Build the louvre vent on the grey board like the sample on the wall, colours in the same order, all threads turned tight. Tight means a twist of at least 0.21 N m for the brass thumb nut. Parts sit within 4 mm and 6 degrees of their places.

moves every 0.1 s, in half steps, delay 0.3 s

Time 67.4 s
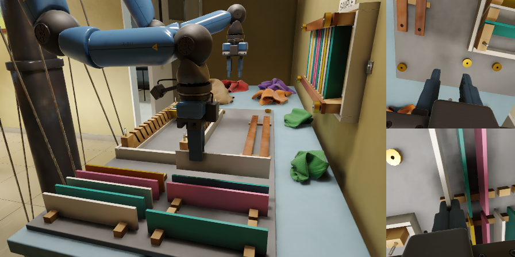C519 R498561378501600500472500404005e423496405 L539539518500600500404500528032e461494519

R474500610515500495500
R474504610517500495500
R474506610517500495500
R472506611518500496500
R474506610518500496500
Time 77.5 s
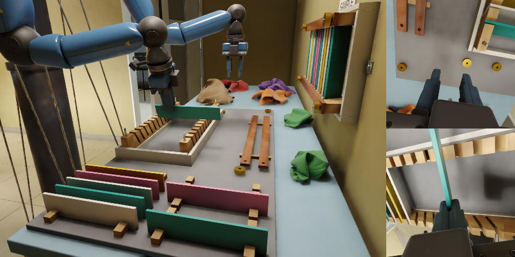C519 R479552443511593536475538411005e394502416 L539539518500600500404500528032e461494519

R480514598515500495500
R486518574510500498500
R495520544506500499500
R500514520
hold
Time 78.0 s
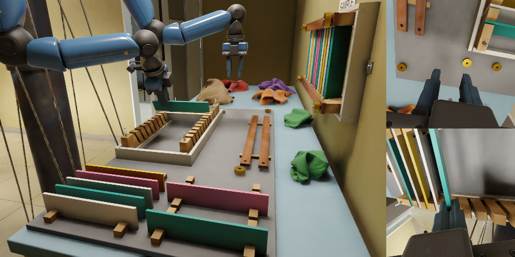C519 R472555471514586549476551417005e389502414 L539539518500600500404500528032e461494519

hold
hold
R503510507
R505524515
R505536522
R507544525
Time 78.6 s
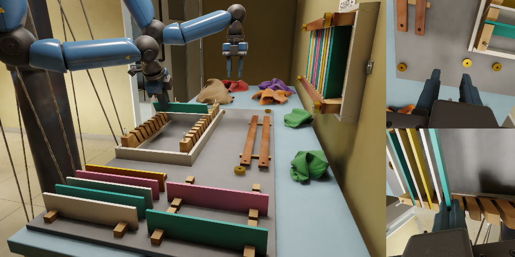C519 R472557475515585551477553418005e390502415 L539539518500600500404500528032e461494519

R508540523
R505530517499500498500
R504522514
R502516510500500500513
R500508504
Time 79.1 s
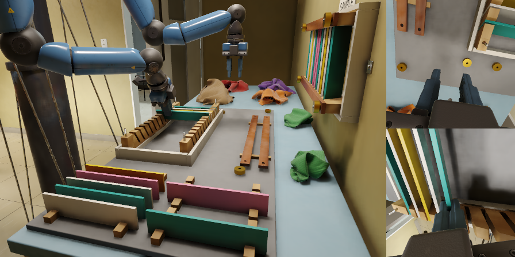C519 R474567481514585551476553418005e395502417 L539539518500600500404500528032e461494519

hold
R500502500
R500498500
R499484492502500499500
R493468479
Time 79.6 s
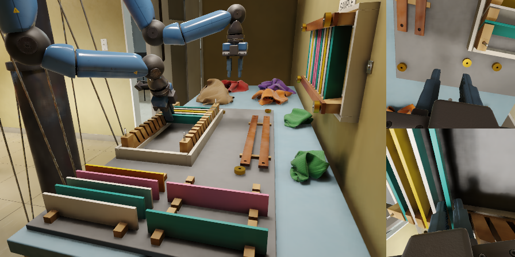C519 R475570483515585551476553419018e397502418 L539539518500600500404500528032e461494519

R488446464502500499500
R484428448500500500500
R478432429496500500500
R473450414490500502500
R470478402486500504500
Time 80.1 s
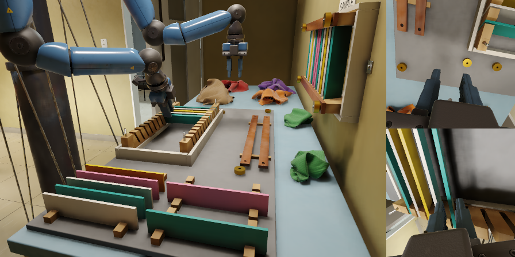C519 R473563479515584552477554419018e392502415 L539539518500600500404500528032e461494519

R468502396483500505500
R464514393481500506500
R466518393481500506500
R466518393481500506500
R466518393481500506500
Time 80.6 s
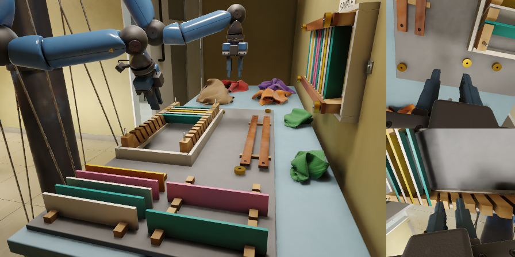C519 R466553455513589544475546415018e380501413 L539539518500600500404500528032e461494519

R465518391479500507500
R465518391479500507500
R466518393481500506500
R465518391481500506500
R465516391478500505500
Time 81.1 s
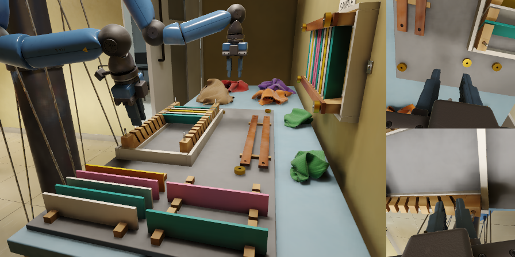C519 R457558425508596528473529408018e372500418 L539539518500600500404500528032e461494519

R465516391478500505500
R464516393479500507500
R467516399481500506500
R477512423485498505500
R486506449489498505500
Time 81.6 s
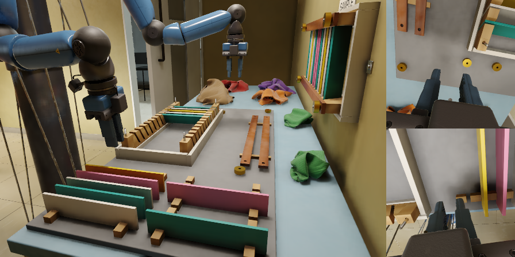C519 R448561399504599513472513405018e374499426 L539539518500600500404500528032e461494519

R491504475495500502500
hold
hold
hold
R500510500
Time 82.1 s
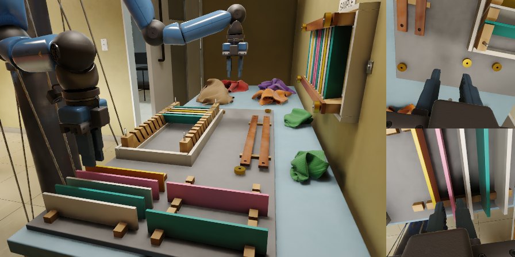C519 R442564378500600500472500404018e379500427 L539539518500600500404500528032e461494519

R500522500
R502532499
R500538500
R500532500
R500524500
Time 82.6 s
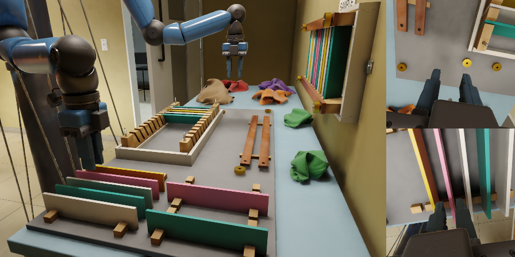C519 R441566378500600500472500404018e379500427 L539539518500600500404500528032e461494519

R500512500
hold
hold
R500500500500500500482
hold
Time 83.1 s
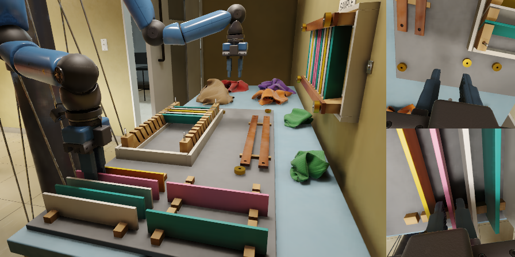C519 R442575378500600500472500404018e380500427 L539539518500600500404500528032e461494519

hold
hold
hold
hold
R498490501
R498474501
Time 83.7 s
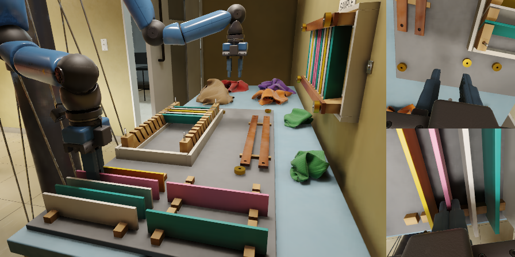C519 R442575378500600500472500404005e380500427 L539539518500600500404500528032e461494519

R500450500
R501422502
R505410517504500498500
R512418543508500499500
R521442567514500498500
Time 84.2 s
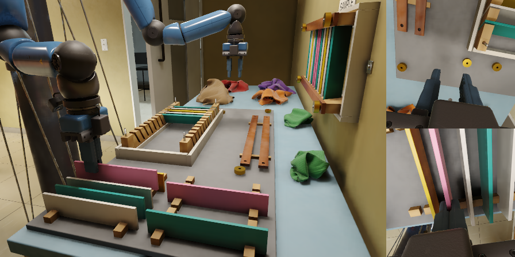C519 R441566378500600500472500404005e379500427 L539539518500600500404500528032e461494519

R529470590518500496500
R532490604519500494500
R534498607521500493500
R534500607522500495500
R535500609522500495500
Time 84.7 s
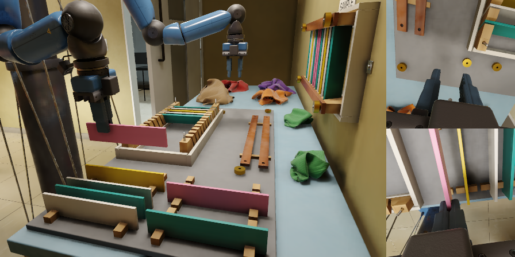C519 R447550395503599510472510404005e375500426 L539539518500600500404500528032e461494519

R535500609521500493500
R534500607521500493500
R534498607521500493500
R535498609521500493500
R537500608522500495500
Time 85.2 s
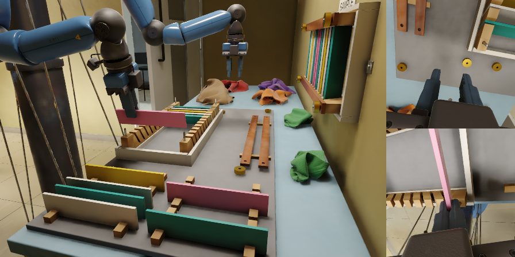C519 R456550424508596527474529408005e372500419 L539539518500600500404500528032e461494519

R534500607522502495500
R532508602519502494500
R531524596517500495500
R525532576514500496500
R515532548
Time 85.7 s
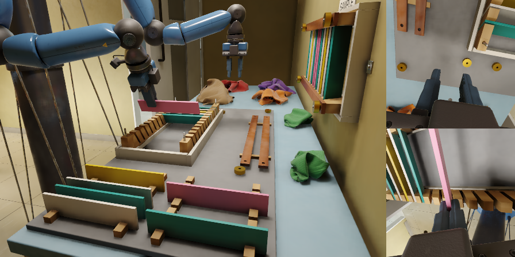C519 R465550453513589544475546415005e378501414 L539539518500600500404500528032e461494519

R506524524
hold
R501502502
hold
hold
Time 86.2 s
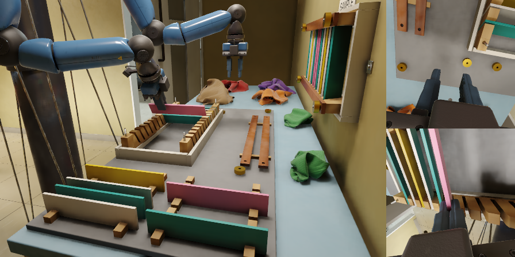C519 R470557468515585551476553419005e385502413 L539539518500600500404500528032e461494519

R502512505
R504524514
R507536521
R509544526499500498500
R506540524
R504530518
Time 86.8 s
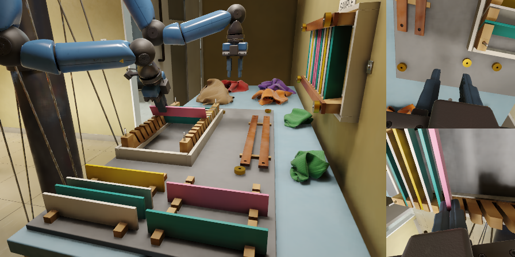C519 R470559469515585551476553419005e387502414 L539539518500600500404500528032e461494519

R504522514
R504516509500500500513
R502508504
hold
R498500501
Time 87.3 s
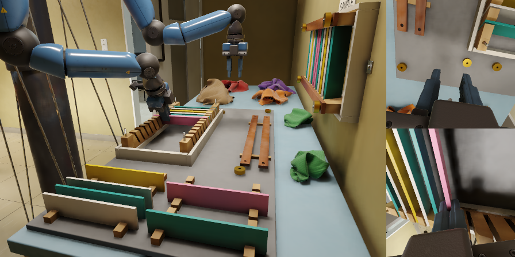C519 R472569475515585551477553418005e392502415 L539539518500600500404500528032e461494519

hold
R500500500
R499498498
R499486492
R495470483502500499500
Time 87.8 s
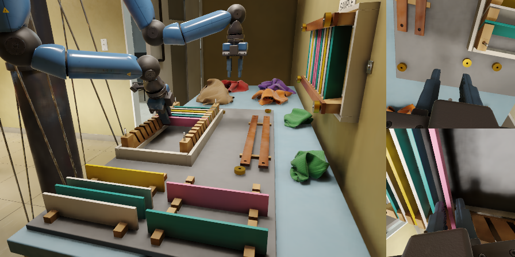C519 R473571476515585551476553418018e392502415 L539539518500600500404500528032e461494519

R490448467
R489430450
R494432433496500502500
R501448417493500503500
R511474406488500503500
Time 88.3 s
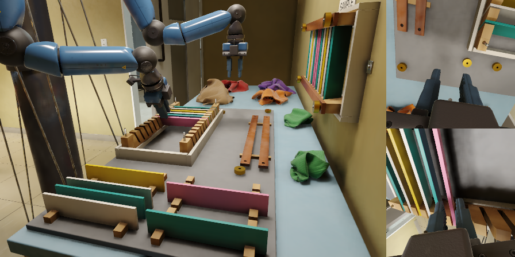C519 R471562470516584551477554419018e388502414 L539539518500600500404500528032e461494519

R521496399485500505500
R527508397483500505500
R528514394483500505500
R528516394483500505500
R526516395483500505500
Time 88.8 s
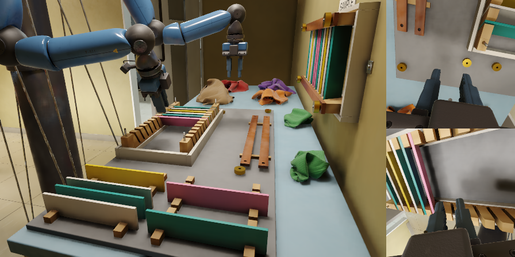C519 R473553449514588545475547415018e385502415 L539539518500600500404500528032e461494519

R527516392483500505500
R527514392480500504500
R528514394480500504500
R528516394483500505500
R526514395483500505500
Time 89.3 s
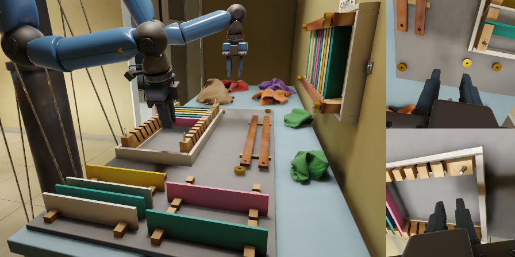C519 R480557420509595531474533409018e396502415 L539539518500600500404500528032e461494519

R526514395481500506500
R527514392480500504500
R527512392482500504500
R527512397483500505500
R525512404483500505500
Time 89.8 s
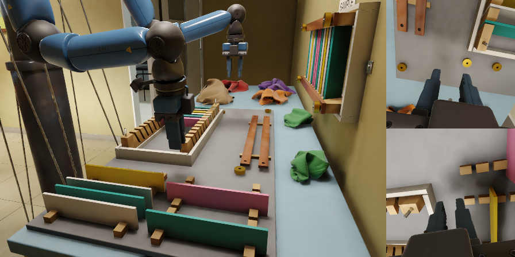C519 R488561388504599514472515405018e410500410 L539539518500600500404500528032e461494519

R518508427486500504500
R512504453492500501500
R506502478
R499500494
hold
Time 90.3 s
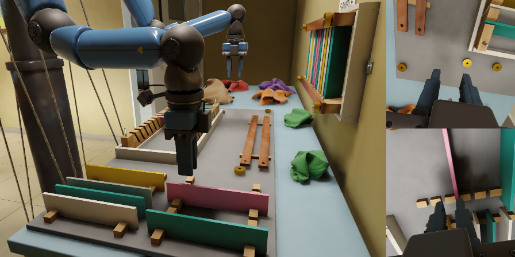C519 R494564364500600501472501404018e423496401 L540539518500600500404500528032e461494519

hold
R500510500
R500522500
R500532500
R500536500
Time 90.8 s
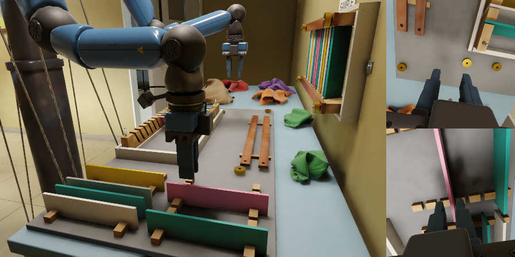C519 R494565363500600500472500404018e424495400 L539539518500600500404500528032e461494519

R498532501
R498524501
R500512500
hold
hold
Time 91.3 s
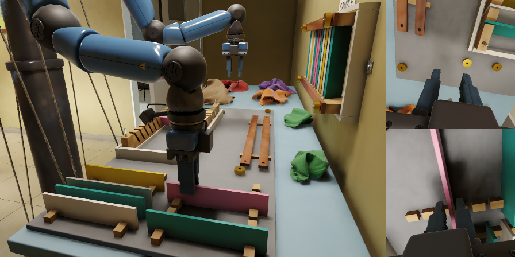C519 R494573363500600500472500404018e426494399 L539539518500600500404500528032e461494519

R498500501500500500482
hold
hold
hold
hold
hold
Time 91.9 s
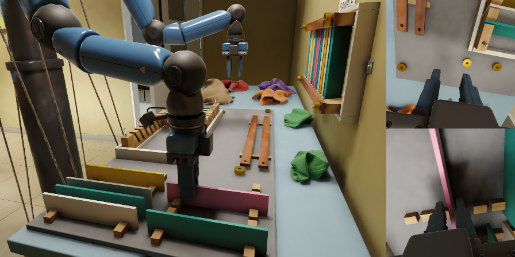C519 R494574363500600500472500404018e426494399 L539539518500600500404500528032e461494519

R500496500
R500484500
R500466500
R499438503
R498416505
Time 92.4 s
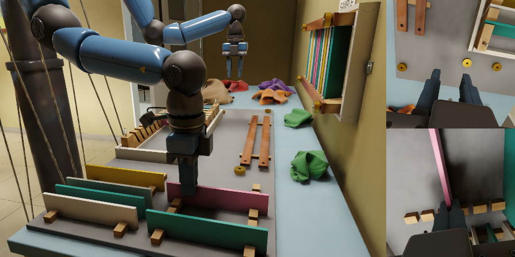C519 R494574363500600500472500404005e426494399 L539539518500600500404500528032e461494519

R492414526504500498500
R485426550508500499500
R478452575512500497500
R471478593516500497500
R469494603518500496500
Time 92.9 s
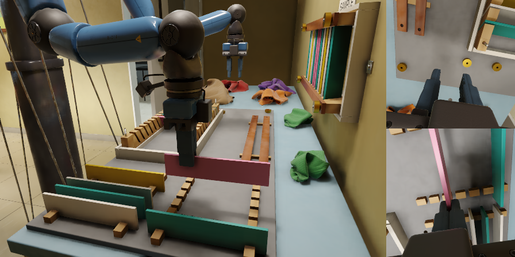C519 R493557365501600501472501404005e422496401 L539539518500600500404500528032e461494519

R470500605519500494500
R470500605519498494500
R469500603520498496500
R467500604518500496500
R468500606517500495500
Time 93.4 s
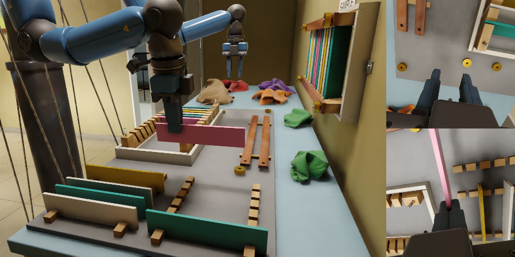C519 R486550390505599515472515405005e409501410 L539539518500600500404500528032e461494519

R470500605519500494500
R469500603520500496500
R469498603520500496500
R471498604519500494500
R471500602517500495500
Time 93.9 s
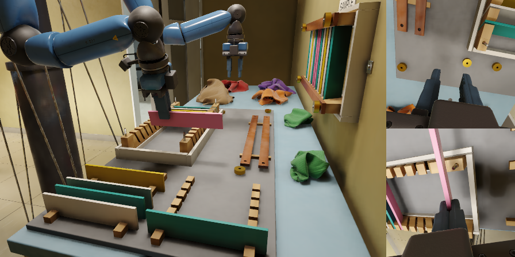C519 R478550415509595529474530408005e394502416 L539539518500600500404500528032e461494519

R471504602518500496500
R477516597515500495500
R485530585514500496500
R495534559
R501530532
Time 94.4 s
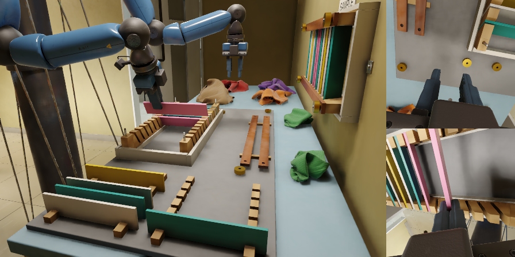C519 R469550446513588545476547415005e382501415 L539539518500600500404500528032e461494519

R502518514
R502506504
hold
hold
R501510508
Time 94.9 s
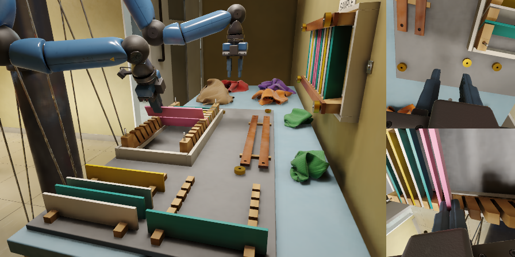C519 R468557460514585551476553418005e381501413 L539539518500600500404500528032e461494519

R505522515
R507536521
R507544525
R506538524
R505528517
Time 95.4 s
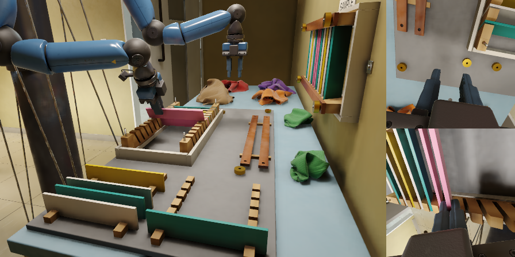C519 R468559462514585550477553418005e383501413 L539539518500600500404500528032e461494519

R503522512
R502516510500500500513
R501510506
hold
hold
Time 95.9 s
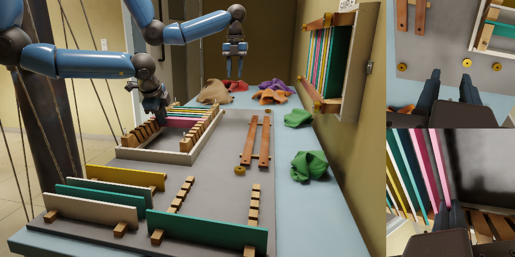C519 R470569468515585551476553418005e387502414 L539539518500600500404500528032e461494519

hold
hold
R499496498
R498484490502500499500
R494468481504500498500
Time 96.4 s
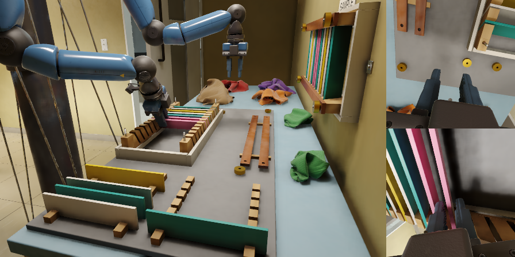C519 R470571468514585551476552418018e388502414 L539539518500600500404500528032e461494519

R489444465
R484428448500500500500
R478434429494500501500
R473452414490500502500
R468478403487500506500
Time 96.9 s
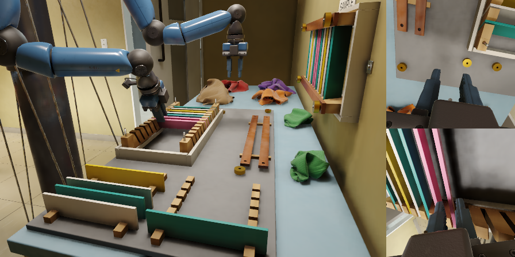C519 R469565465515584552477554419018e384502413 L539539518500600500404500528032e461494519

R468500396483500505500
R466514393481500506500
R466518393481500506500
R466518393481500506500
R466518393481500506500
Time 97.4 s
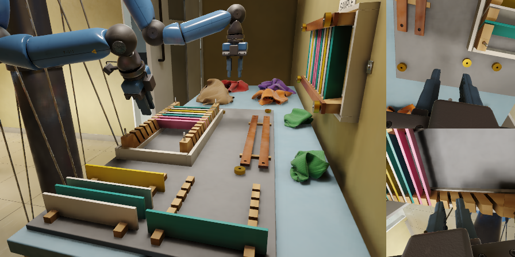C519 R461553440513589544475545414018e374500416 L539539518500600500404500528032e461494519

R465518391479500507500
R465518391478500505500
R465516391480500504500
R465516391481500506500
R465518391479500507500
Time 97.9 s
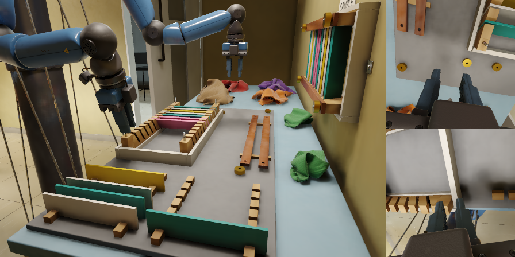C519 R452558410508596528473529408018e373499424 L539539518500600500404500528032e461494519

R467516390479500507500
R466516393479500507500
R468514398481500506500
R475512424485500505500
R485508450491498504500
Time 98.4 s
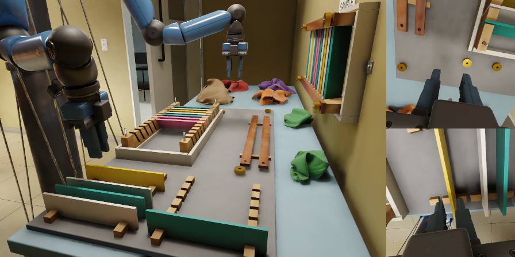C519 R443562381504599511472512405018e381500427 L539539518500600500404500528032e461494519

R491502475495498502500
R498500490
hold
hold
R500510500
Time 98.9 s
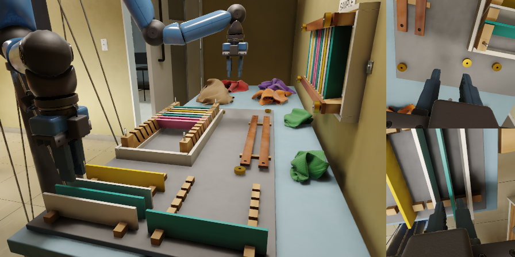C519 R437564363500600500473500404018e386501425 L539539518500600500404500528032e461494519

R500522500
R500532500500502500500
R500538500
R498534501
R498524501
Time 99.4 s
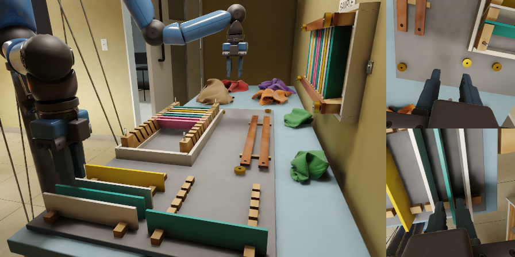C519 R437567363500600500473500404018e386501424 L539539518500600500404500528032e461494519

R500512500
hold
hold
R500498500500500500482
hold
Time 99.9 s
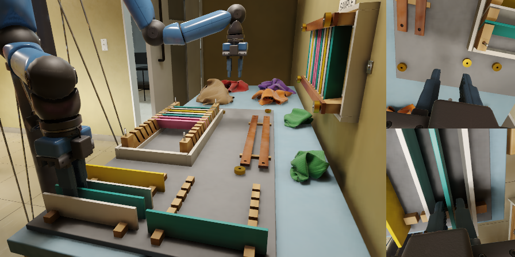C519 R437575363500600500472500404018e387502424 L539539518500600500404500528032e461494519

hold
hold
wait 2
R498498501
R500484500
R501466502
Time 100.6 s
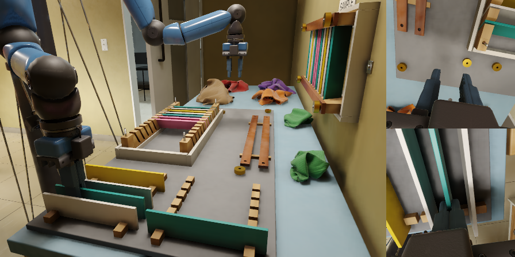C519 R437574363500600500472500404005e387502424 L539539518500600500404500528032e461494519

R502438504
R502416510502500499500
R509418535508500499500
R519434564512500497500
R526460585515500495500
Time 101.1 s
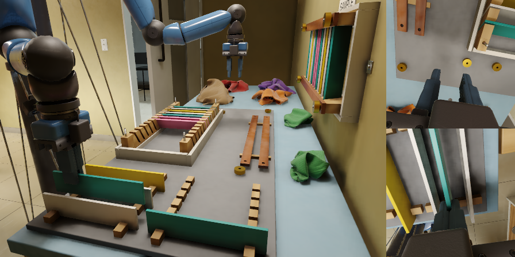C519 R437564364500600500472500404005e386501425 L539539518500600500404500528032e461494519

R533484599520500496500
R535494605522500495500
R534498607521500493500
R533498606521500493500
R533496606521500493500
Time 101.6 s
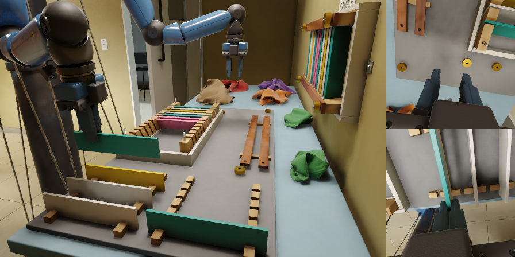C519 R444552384503599512472513405005e381501427 L539539518500600500404500528032e461494519

R534496607521500493500
R534496607521500493500
R533496606522500495500
R533496606522500495500
R533498606521500493500
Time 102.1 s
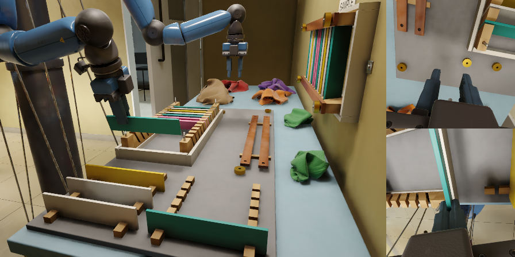C519 R453551413509595530474531409005e374500424 L539539518500600500404500528032e461494519

R533500606521500493500
R533514599517500495500
R527528586514500496500
R518532560510502498500
R511528535
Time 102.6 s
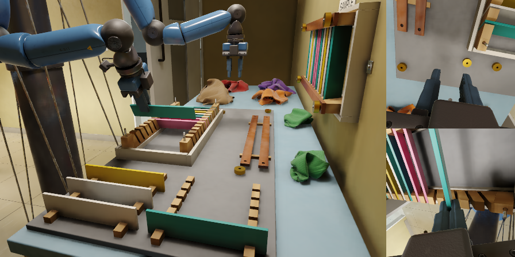C519 R462551442513588546476548416005e374500417 L539539518500600500404500528032e461494519

R504516514
R502506504
hold
R500500500
R500500500
